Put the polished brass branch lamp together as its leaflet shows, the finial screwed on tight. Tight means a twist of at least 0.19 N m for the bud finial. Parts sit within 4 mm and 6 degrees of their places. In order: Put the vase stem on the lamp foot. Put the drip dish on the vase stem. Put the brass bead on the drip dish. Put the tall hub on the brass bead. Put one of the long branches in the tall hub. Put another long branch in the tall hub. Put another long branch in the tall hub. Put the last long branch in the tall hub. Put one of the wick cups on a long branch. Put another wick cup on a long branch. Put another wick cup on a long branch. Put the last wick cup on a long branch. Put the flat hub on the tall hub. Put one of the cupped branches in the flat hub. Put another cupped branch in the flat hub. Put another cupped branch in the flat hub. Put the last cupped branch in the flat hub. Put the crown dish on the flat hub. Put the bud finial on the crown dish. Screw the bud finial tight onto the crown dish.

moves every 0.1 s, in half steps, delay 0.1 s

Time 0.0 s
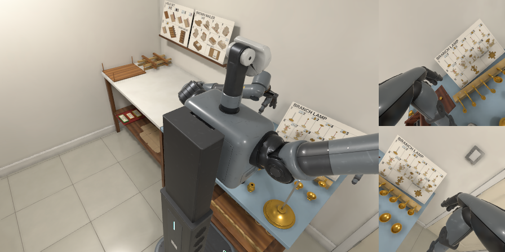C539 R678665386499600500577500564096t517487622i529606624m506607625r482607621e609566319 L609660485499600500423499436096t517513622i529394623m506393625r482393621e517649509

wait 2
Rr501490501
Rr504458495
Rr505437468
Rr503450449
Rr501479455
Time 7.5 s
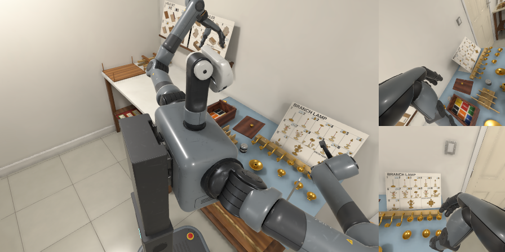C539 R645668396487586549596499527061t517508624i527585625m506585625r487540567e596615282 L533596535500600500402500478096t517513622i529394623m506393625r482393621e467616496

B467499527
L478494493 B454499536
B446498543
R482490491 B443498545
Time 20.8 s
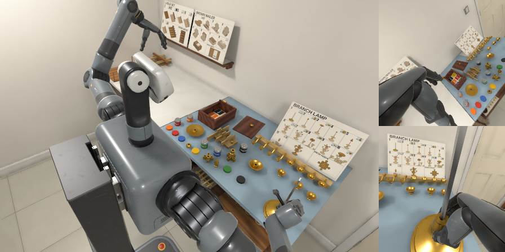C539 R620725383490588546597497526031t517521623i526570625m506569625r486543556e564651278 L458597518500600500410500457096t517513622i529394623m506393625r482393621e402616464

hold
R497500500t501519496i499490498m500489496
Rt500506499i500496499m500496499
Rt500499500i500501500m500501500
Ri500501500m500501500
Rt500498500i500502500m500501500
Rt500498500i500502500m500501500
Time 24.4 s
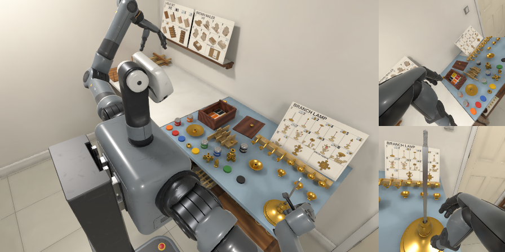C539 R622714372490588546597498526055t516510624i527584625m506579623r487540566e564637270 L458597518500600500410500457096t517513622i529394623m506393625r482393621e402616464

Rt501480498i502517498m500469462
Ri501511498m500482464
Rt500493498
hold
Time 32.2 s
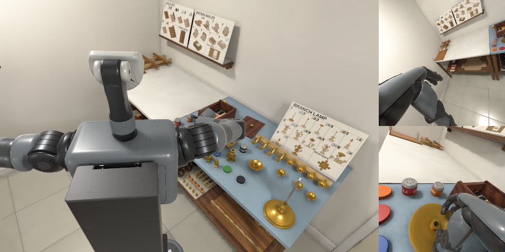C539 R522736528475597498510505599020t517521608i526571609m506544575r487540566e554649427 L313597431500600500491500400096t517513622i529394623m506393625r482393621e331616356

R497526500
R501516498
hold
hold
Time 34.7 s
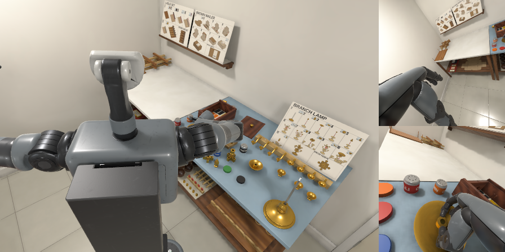C539 R521737528476597498510505599008t514529607i525562609m506544565r487542558e554650427 L314597432500600500491500400096t517513622i529394623m506393625r482393621e331616356

R498426480500476500500
R495422468500468500500e547432491
R492420455500464500500e547428489
R491420450499462502500
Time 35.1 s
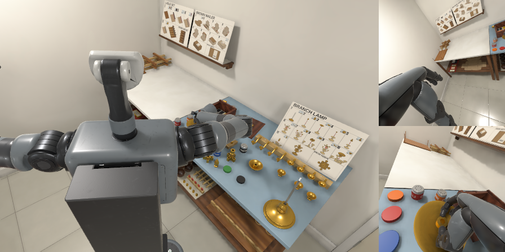C539 R520724525476597495495504600009t515529607i525562609m506545564r487542557e562640425 L313597432500600500491500400096t517513622i529394623m506393625r482393621e331616356

R491424447499462502500
R490432451500466500500
R493442457500470500500
R498452460499476502500
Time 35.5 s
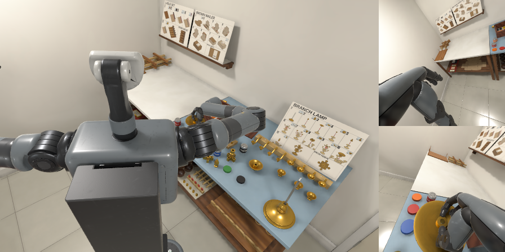C539 R518709514479597489469504595009t515529607i525563609m506545564r487542557e571628420 L313597432500600500491500400096t517513622i529394623m506393625r482393621e331616356

R501460470499480502500
R502476481t507518492i499481488r500501499
hold
hold
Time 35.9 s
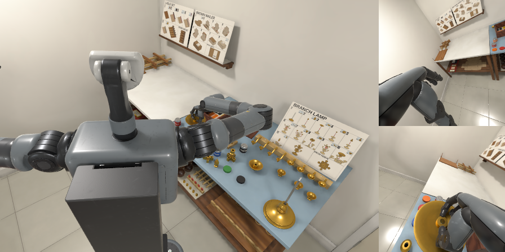C539 R518701507480597486456504590009t515529607i525562609m506545564r486542557e574623416 L314597432500600500491500400096t517513622i529394623m506393625r482393621e331616356

R498496499
R498496499500498500500
hold
hold
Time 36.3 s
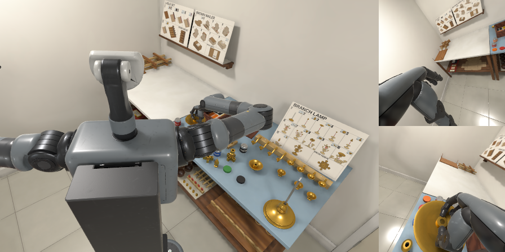C539 R518701507480597486456504589009t515528608i525562609m506545564r486543556e574623416 L313597432500600500491500400096t517513622i529394623m506393625r482393621e331616356

hold
B506500494
B516500484
R502498504 B527499472
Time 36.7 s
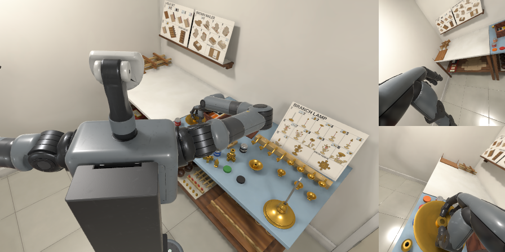C539 R518701507480597486456504590009t516528608i525562609m506545564r486543556e574623416 L314596433500600500491500400096t517513622i529394623m506393625r482393621e331616357

R504502508 L502502514 B537499463
L503502515 B547498455
B555498447
R502498501 L503500502 B561497440
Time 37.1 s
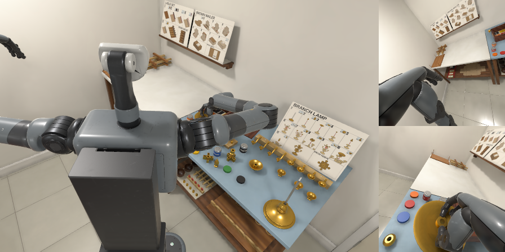C539 R532701514479597488464504593009t516528608i525562609m506545564r486543556e580623419 L321597458500600500482500402096t517513622i529394623m506393625r482393621e332616387

R503498500 B564496436
B566496433
R504498498500502500500 B566496434
L504498498 B564496437
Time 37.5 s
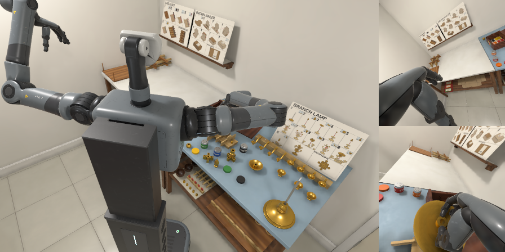C539 R561701525477597492482504598009t516528608i525562609m506545564r486543556e591623422 L343597510500600500464500407096t517513622i529394623m506393625r482393621e342616438

Rt508518491i499481487 B560497440
B554497447
R498494496 B546498455
L495498491 B537498463
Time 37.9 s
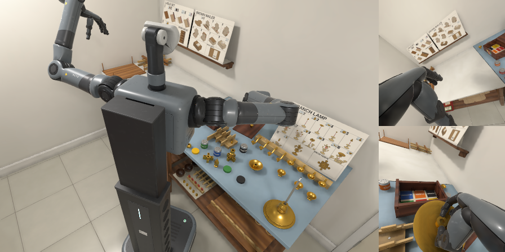C539 R596701530476597497503504600009t517528608i525563609m506545564r486543556e602622423 L380597561500600499445499416096t517513622i529394623m506393625r482393621e359616485

R495492496 B526499475
L492498491 B515499486
R492490497500498500500 L489496489 B506500493
B502500484
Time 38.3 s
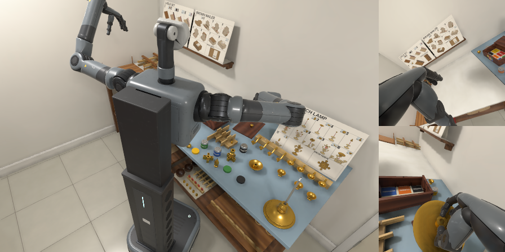C539 R610702531475597499512504599009t517528608i525563609m506545564r486543556e607623423 L398597579500600499439499421096t517513622i529394623m506393625r482393621e370616505

L495498493 B503499468
R505496497 L504500501 B505499457
B504499463
B502499483
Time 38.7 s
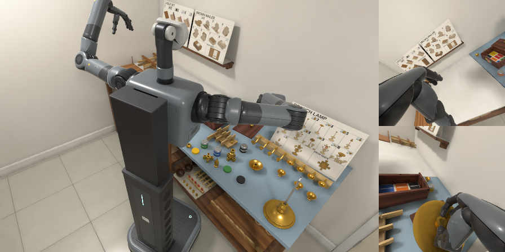C539 R614700524476597500517504599009t518528608i525563609m506545564r486543556e607623415 L405597583501600500434500425096t517513622i529394623m506393625r482393621e377616514

R494494501 L494498495
L481500492
hold
hold
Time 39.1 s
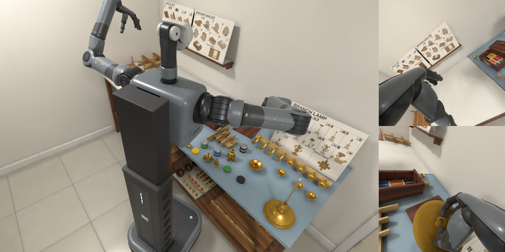C539 R620701518475597501521504598009t517528608i525563609m506545564r486543556e607623412 L414596587500600500431500428096t517513622i529394623m506393625r482393621e380616517

hold
hold
hold
hold
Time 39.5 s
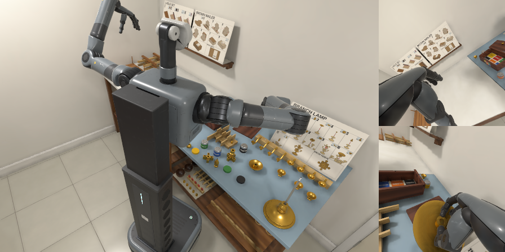C539 R621702518475597501521505598009t517528608i525563609m506545564r486543556e607623412 L414597587500600500431500428096t517513622i529394623m506393625r482393621e380617517

hold
R491480485500490500500 B500500500
R486466469500480500500
R480452454500474500500
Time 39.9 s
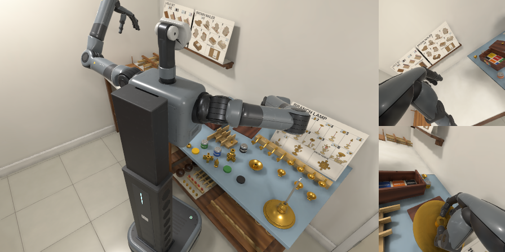C539 R619700517475597500518505598009t518528608i525563609m506545564r486543556e607622411 L413597587500600500431500428096t517513622i529394623m506393625r482393621e380617517

R475448442500470500500
R475442432500464500500
R477442423499460502500
R482444417499458502500
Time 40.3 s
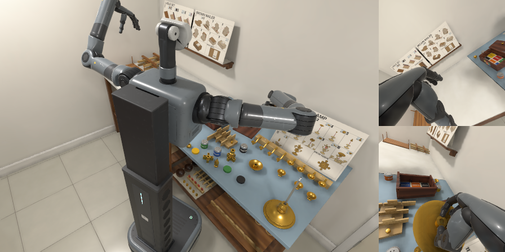C539 R616691507476597496500504600009t518528608i525563609m506545564r486543556e605615402 L414597587500600500431500428096t517513622i529394623m506393625r482393621e380617517

R486448415499458502500
R489454410499458502500
R493456408499458502500
R497458406499458502500
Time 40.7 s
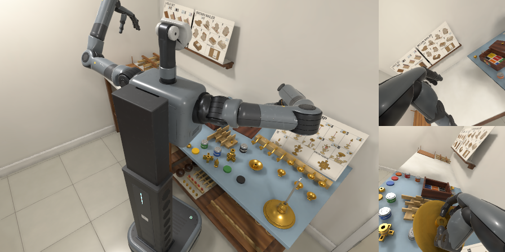C539 R612680487480597488467504594009t518528608i525563609m506545564r486543556e601605392 L414597587500600500431500428096t517513622i529394623m506393625r482393621e380617517

R500462406499458502500
R503466406499458502500
R505470402499458502500
R508472402499458502500
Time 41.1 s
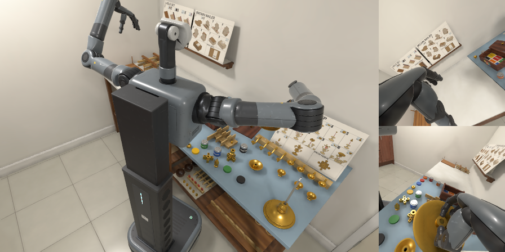C539 R612672467484597483440504580009t518528608i525563609m506545564r486543556e595596385 L414597587500600500431500428096t517513622i529394623m506393625r482393621e380617517

R511474402499458502500
R514474401499458502500
R515476403497458500500
R517480401497458500500
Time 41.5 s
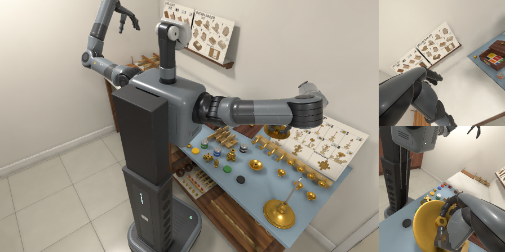C539 R614668448489597480420504560009t518528608i525563609m506545564r486543556e590589381 L414597587500600500431500428096t517513622i529394623m506393625r482393621e380617517

R517482401496460502500
R515484403497460500500e478484483
R514486404499460502500e477484484
R514492411499464502500
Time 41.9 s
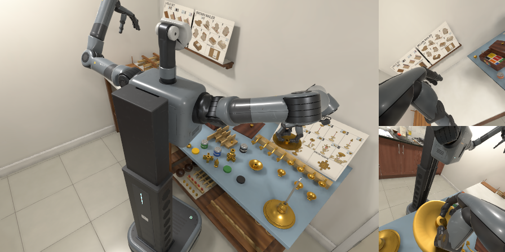C539 R618664425497597477405504530009t518528608i525563609m506545564r486543556e584584377 L414597587500600500431500428096t517513622i529394623m506393625r482393621e380616517

R512498423497470500500
R509508441497482500500
R505516458497492500500
R505512478
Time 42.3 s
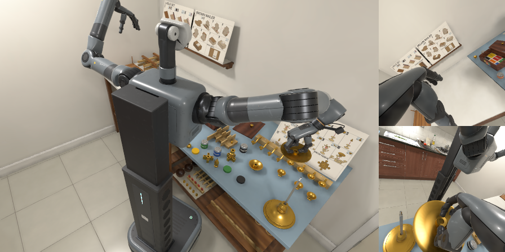C539 R620664409501597477401504510009t518528608i525563609m506545564r486543556e580581376 L414597587500600500431500428096t517513622i529394623m506393625r482393621e380617517

hold
R498496499
hold
hold
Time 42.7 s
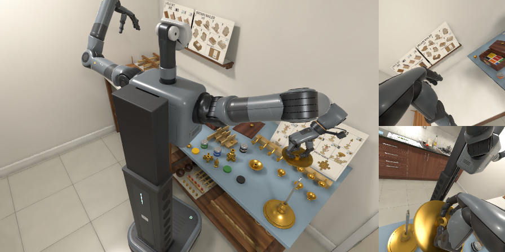C539 R621666406501597476400503508009t518528608i525563609m506545564r486543556e580581376 L414596587500600500431500428096t517513622i529394623m506393625r482393621e380617517

hold
R499496502
hold
hold
R497496500
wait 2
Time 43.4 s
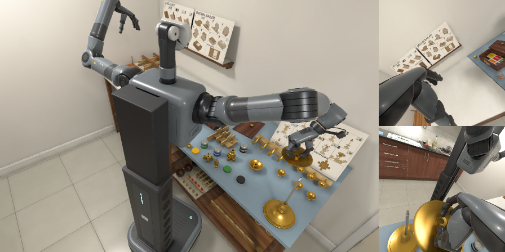C539 R621666406501597476400504508009t518528608i525563609m506545564r486543556e580581376 L414597587500600500431500428096t517513622i529394623m506393625r482393621e380617517

R499496476t505518492
R497496449502500501500
R495496438
R494496439500500503500
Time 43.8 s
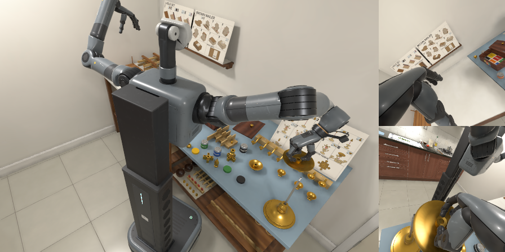C539 R620666399501597477400503509009t517528608i525562609m506545564r486543556e578579375 L414597587500600500431500428096t517513622i529394623m506393625r482393621e380617517

R496496441
R496498443
R498502458499500502500
R497510472
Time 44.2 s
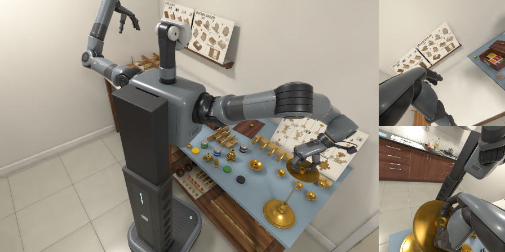C539 R619666388500597477400502509009t517528608i525562609m506545564r486543556e574577374 L414597587500600500431500428096t517513622i529394623m506393625r482393621e380617517

R498518486
R498520496500500500500
R499514502
R499506502
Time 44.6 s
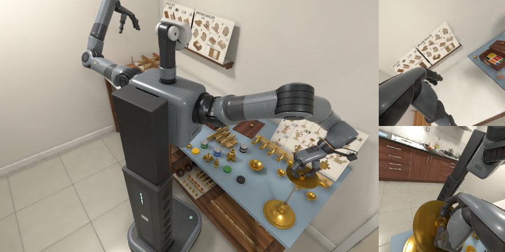C539 R619671384499597477400501509009t517528608i525562609m506545564r486543556e575577374 L414597587500600500431500428096t517513622i529394623m506393625r482393621e380617517

R499504502
R500502500
hold
hold
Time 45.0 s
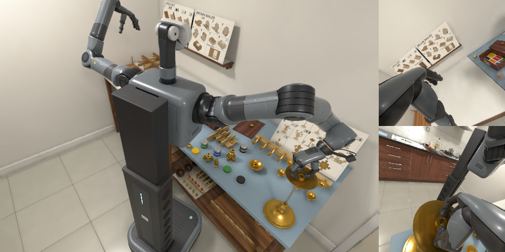C539 R619672384499597477400501509009t517528608i525562609m506545564r486543556e576578374 L414597587500600500431500428096t517513622i529394623m506393625r482393621e380617517

hold
R497530500
R497564500
R500578500
R500578500
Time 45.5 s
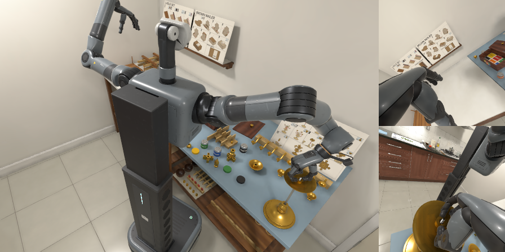C539 R619679384499597477400501509009t517527608i525562609m506545564r486543556e579581375 L413597587500600500431500428096t517513622i529394623m506393625r482393621e380617517

R499576502
R499574502
R499574502
R500576500
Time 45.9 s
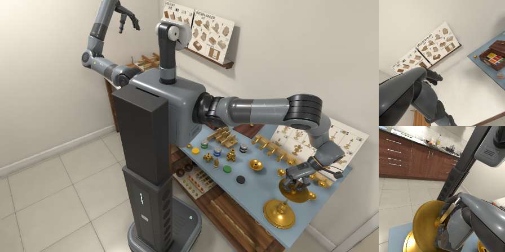C539 R619695384498597477400500509009t517528608i525562609m506545564r486543556e587589377 L414597587500600500431500428096t517513622i529394623m506393625r482393621e380617517

R500572500
R500564500
R500546500
R500526500
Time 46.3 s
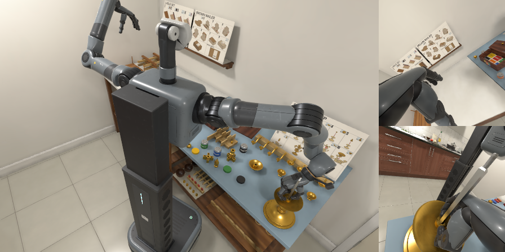C539 R619713384498597477400500509009t517528608i525562609m506545564r486543556e593599380 L414597587500600500431500428096t517513622i529394623m506393625r482393621e380617517

R500508500
hold
hold
R500498500t505514495i499485491
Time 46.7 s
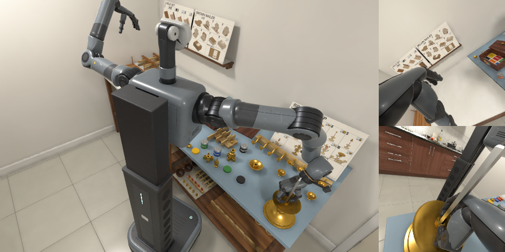C539 R619717384499597477400501509009t517528608i525562609m506545564r486543556e595601381 L414597587500600500431500428096t517513622i529394623m506393625r482393621e380617517

Rt502505498i500495497
Rt500499500i500501500
Rt500499500i500501500
Rt500498500i500501500
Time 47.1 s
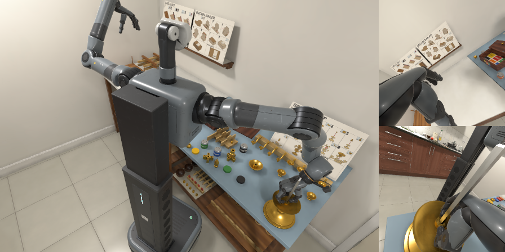C539 R619717384499597477400501509011t517527609i525563610m506545564r486543556e595601381 L414597587500600500431500428096t517513622i529394623m506393625r482393621e380617517

Rt500497500i500502499
Rt500494500i501507499m500500502r500499502
Rt500494500i501508499m500499505r500499505
Rt500498499i501505500m500498507r500499505
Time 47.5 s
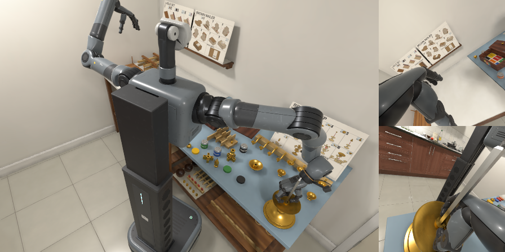C539 R619717384499597477400501509018t517522609i526568609m506545565r487542558e595601381 L413597587500600500431500428096t517513622i529394623m506393625r482393621e380617517

Rm500499507r500499505
Rm500500506r500499505
Rr500499504
Rr500499503
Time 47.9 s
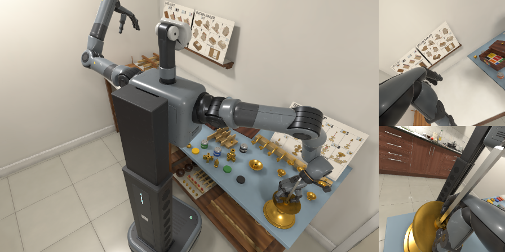C539 R619717384499597477400501509020t517521608i526572609m506543573r487541564e595601381 L413597587500600500431500428096t517513622i529394623m506393625r482393621e380617517

hold
hold
R500486513
R501472528
R502464537
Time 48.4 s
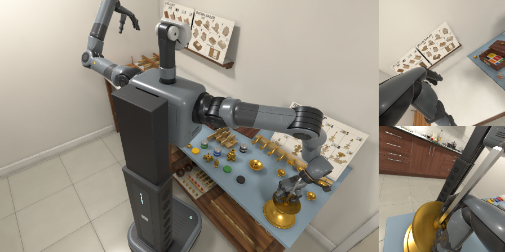C539 R619716385499597477400501509020t517521608i526572609m506544574r487540566e594601381 L414597587500600500431500428096t517513622i529394623m506393625r482393621e380617517

R500464536m500500501
R501466534
R501468531
R501480518
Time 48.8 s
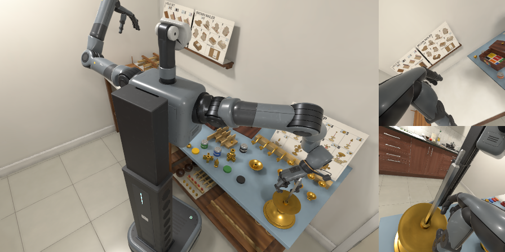C539 R620708393499597477400501508020t517521608i526572609m506544575r487540566e593597381 L413597587500600500431500428096t517513622i529394623m506393625r482393621e380617517

hold
R502500501
hold
R500500500
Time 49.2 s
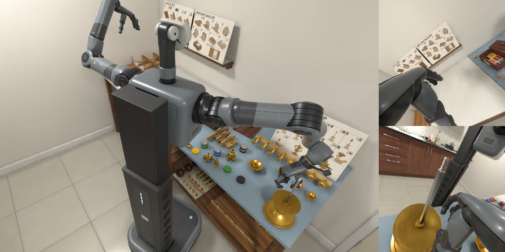C539 R620706395499597477400501509020t517521608i526572609m506544575r487540566e592596380 L413597587500600500431500428096t517513622i529394623m506393625r482393621e380617517

hold
Rt500500501i500501502
Rt500495508i500508510m500501511
Rt499483514i502521515m500514533
Rt500472513i502527512m500544546
Rt500474506i502520504m500557535
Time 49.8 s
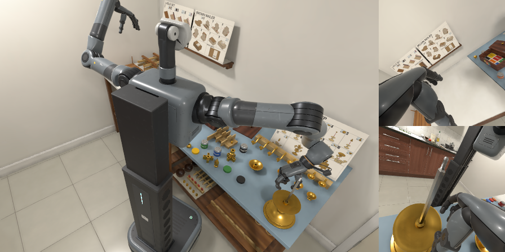C539 R620706395499597477400501509027t517518613i527578617m506543583r487540566e592596380 L413597587500600500431500428096t517513622i529394623m506393625r482393621e380617517

Rm500542514
Rt500493498i500504498m500524500
Rt500497499m500510499
hold
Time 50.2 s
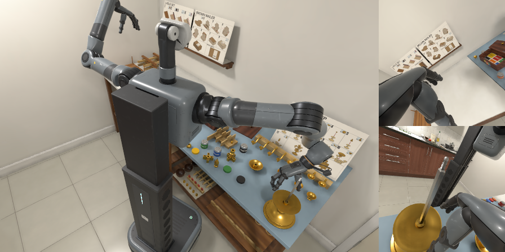C539 R620706395499597477400501509095t517489622i528600625m506601625r487540566e592596380 L413597587500600500431500428096t517513622i529394623m506393625r482393621e380617517

Rm500502500
R498500503t500509502i500500499m500498500
R482492519t500514502i499494500m500492500
R462484542t500517501i499491499m500488500
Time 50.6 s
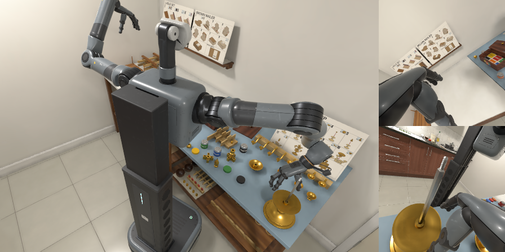C539 R619706396499597477400501509094t517492623i528599626m506605625r487540566e592596380 L414597587500600500431500428096t517513622i529394623m506393625r482393621e380617517

R440488567497496500500t500512500i499492499m500488500
R423496585496494502500t500511500i499492499m500488500
R415504596496494502500i499489500m500488500
R412508599496494502500i500496500m500493500
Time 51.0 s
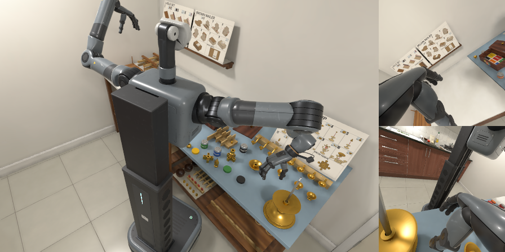C539 R606704411499597475400501506063t517509624i527588625m506589625r487540566e592594380 L413597587500600500431500428096t517513622i529394623m506393625r482393621e380617517

R411510598497494500500t500511499i500499500m500499500r500500499
R409510596497494500500t500500499i500499500m500498500r500500501
R406510594496494502500t500502500i500497500m500497500r500500501
R405510595496494502500t501511499i499491500m500490499r500500498
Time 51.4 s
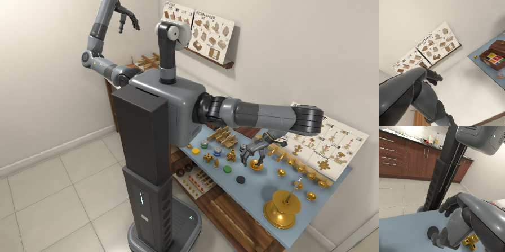C539 R587706433501596472400501501052t517515623i527583625m506584625r487540567e597601385 L413597587500600500431500428096t517513622i529394623m506393625r482393621e380617517

R404512593497494500500t500499501i500497500m500497500r500501500e533564562
R403512591497494500500t500496500e530564572
R401512590497494500500r500500501e524570583
R399512586497494500500
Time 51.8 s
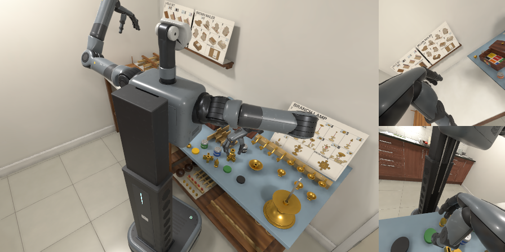C539 R566708453502595468400500496048t517515624i526579625m506580625r487541567e604615397 L414597587500600500431500428096t517513622i529394623m506393625r482393621e380617517

R398514585497494500500
R397516582497494500500
R394518580497494500500e481570612
R394520580497494500500e468560618
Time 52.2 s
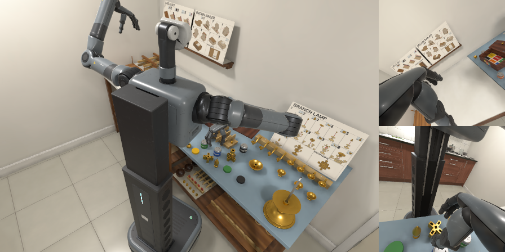C539 R547711469503594466400500491050t517514623i527580625m506580625r487540567e606632419 L413597587500600500431500428096t517513622i529394623m506393625r482393621e380617517

R394522577497494500500
R393526574497494500500
R400534566
R412540560500498500500
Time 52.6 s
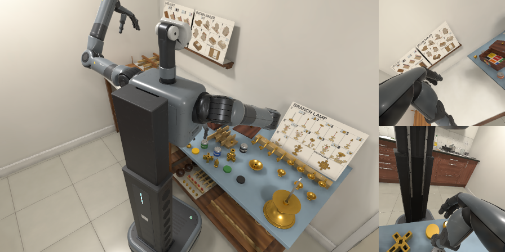C539 R524716486505593463401500486050t517514623i527580625m506580625r487540567e596645444 L413597587500600500431500428096t517513622i529394623m506393625r482393621e380617517

R435548543
R461552528
R484538513e479514514
hold
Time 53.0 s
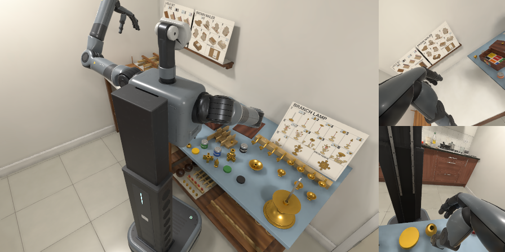C539 R508726497506592462401500485050t517514623i527580625m506580625r487540567e584654457 L413597587500600500431500428096t517513622i529394623m506393625r482393621e380617517

R503502500
hold
hold
hold
hold
